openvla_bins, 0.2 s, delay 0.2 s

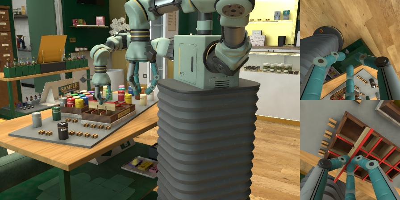R -243 8 1464, 0 97 24, 39 -22 89, 0, tips 0 -9 146, 4 5 146, -6 5 145. L -28 -33 907, 1 97 23, -60 19 -77, 26, tips 0 21 147, 18 -10 147, -18 -11 147. Base. Camera 470, 0 -97 -23

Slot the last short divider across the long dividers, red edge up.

128 135 130 128 128 128 49 128 128 128 128 128 128 128 128 128 128 128 128 128 128 128 46 128 128 128 128 128 128 128 128 128 128 128 128
